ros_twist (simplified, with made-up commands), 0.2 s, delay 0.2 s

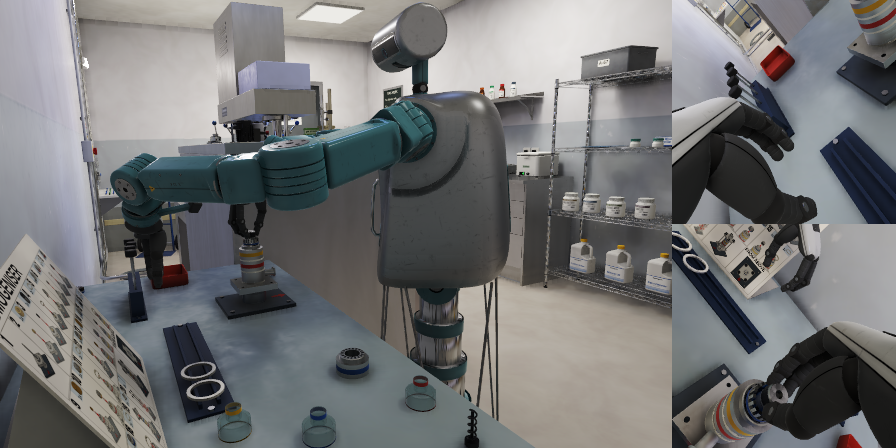R 444 156 188, 0 -1 -100, 53 85 -1, 14, tips 14 33 123, 25 62 125, 6 62 125. L 498 432 152, 0 0 -100, -71 71 0, 52, tips 15 -13 125, 24 -80 126, 7 -80 126. Base. Camera -109 1109 393, 32 -93 -18, -95 -32 -3

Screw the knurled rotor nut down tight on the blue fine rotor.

right_twist: {linear: {x: 0.004, y: 0.002, z: 0.003}, angular: {x: 0.01, y: 0.01, z: -2.16}}
right_gripper: {position: 0.001}
right_thumb: {thumb_x: -0.017, thumb_y: -0.091, thumb_z: 0.033}
right_index: {index_x: 0.011, index_y: 0.052, index_z: 0.020}
right_middle: {middle_x: 0.002, middle_y: 0.043, middle_z: 0.020}
left_twist: {linear: {x: 0.000, y: 0.000, z: 0.000}, angular: {x: 0.00, y: 0.00, z: 0.00}}
left_gripper: {position: 0.052}
left_thumb: {thumb_x: 0.000, thumb_y: 0.000, thumb_z: 0.000}
left_index: {index_x: 0.000, index_y: 0.000, index_z: 0.000}
left_middle: {middle_x: 0.000, middle_y: 0.000, middle_z: 0.000}
cmd_vel: {linear: {x: 0.000, y: 0.000}, angular: {z: 0.00}}
